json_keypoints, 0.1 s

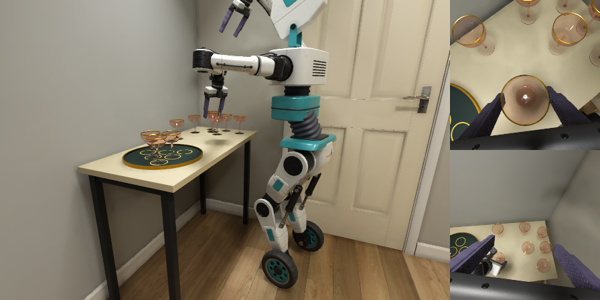R 458 60 1384, 59 7 -80, 7 -100 -4, 128. L 459 209 922, 30 -7 -95, -22 -98 0, 89. Base. Camera -525 1229 1114, 63 -73 -28, -76 -66 0
{"right": {"points": [386.9, 50.7, 1480.7, 452.4, 133.4, 1387.2, 463.1, -14.1, 1381.4]}, "left": {"points": [422.4, 217.2, 1035.6, 446.8, 155.2, 921.9, 470.6, 261.8, 921.3]}, "base": [0.0, 0.0, 0.000]}

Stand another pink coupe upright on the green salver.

{"right": {"points": [386.8, 50.6, 1480.7, 452.4, 133.1, 1387.1, 463.0, -14.4, 1381.5]}, "left": {"points": [426.7, 270.8, 1036.6, 446.5, 209.6, 922.8, 477.8, 308.3, 922.3]}, "base": [0.1, 0.0, 0.000]}
